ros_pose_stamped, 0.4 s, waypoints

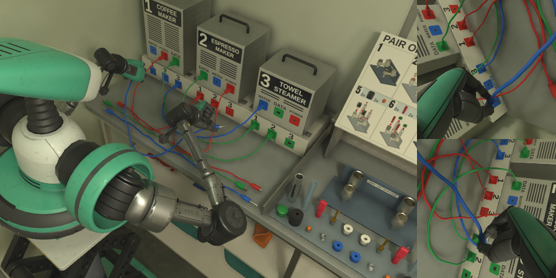R 508 -130 132, 55 -52 -66, 60 79 -12, 1, tips 18 36 124, 16 60 125, 7 45 62, -10 43 56, -22 42 51. L 530 277 134, 47 63 -62, -58 75 32, 2, tips 12 -34 125, 16 -57 127, 6 -45 63, -10 -43 56, -22 -42 51. Base. Camera -240 -652 983, 57 41 -71, 62 -79 4
right_pose: {position: {x: 0.5084, y: -0.1305, z: 0.1325}, orientation: {x: 0.264, y: 0.871, z: -0.184, w: 0.371}}
right_gripper: {position: 0.0013}
right_thumb: {thumb_x: 0.0178, thumb_y: 0.0364, thumb_z: 0.1240}
right_index: {index_x: 0.0156, index_y: 0.0598, index_z: 0.1254}
right_middle: {middle_x: 0.0067, middle_y: 0.0455, middle_z: 0.0620}
right_ring: {ring_x: -0.0101, ring_y: 0.0431, ring_z: 0.0558}
right_little: {little_x: -0.0220, little_y: 0.0416, little_z: 0.0512}
left_pose: {position: {x: 0.5296, y: 0.2766, z: 0.1342}, orientation: {x: -0.227, y: 0.871, z: 0.271, w: 0.342}}
left_gripper: {position: 0.0017}
left_thumb: {thumb_x: 0.0117, thumb_y: -0.0345, thumb_z: 0.1249}
left_index: {index_x: 0.0159, index_y: -0.0572, index_z: 0.1267}
left_middle: {middle_x: 0.0062, middle_y: -0.0451, middle_z: 0.0625}
left_ring: {ring_x: -0.0100, ring_y: -0.0434, ring_z: 0.0556}
left_little: {little_x: -0.0218, little_y: -0.0417, little_z: 0.0510}
base: {forward: 0.0000, left: 0.0000, turn_left: 0.000}

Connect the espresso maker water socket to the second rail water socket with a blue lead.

right_pose: {position: {x: 0.5516, y: -0.0558, z: 0.1505}, orientation: {x: 0.118, y: 0.905, z: -0.125, w: 0.389}}
right_gripper: {position: 0.0000}
right_thumb: {thumb_x: 0.0168, thumb_y: 0.0594, thumb_z: 0.1150}
right_index: {index_x: 0.0201, index_y: 0.0368, index_z: 0.1155}
right_ring: {ring_x: -0.0103, ring_y: 0.0428, ring_z: 0.0552}
right_little: {little_x: -0.0213, little_y: 0.0408, little_z: 0.0517}
left_pose: {position: {x: 0.5695, y: 0.2736, z: 0.1093}, orientation: {x: -0.089, y: 0.896, z: 0.233, w: 0.367}}
left_gripper: {position: 0.0000}
left_thumb: {thumb_x: 0.0177, thumb_y: -0.0629, thumb_z: 0.1139}
left_index: {index_x: 0.0214, index_y: -0.0281, index_z: 0.1130}
left_middle: {middle_x: 0.0062, middle_y: -0.0446, middle_z: 0.0629}
left_ring: {ring_x: -0.0101, ring_y: -0.0437, ring_z: 0.0554}
left_little: {little_x: -0.0215, little_y: -0.0416, little_z: 0.0510}
base: {forward: 0.0000, left: 0.0002, turn_left: 0.000}
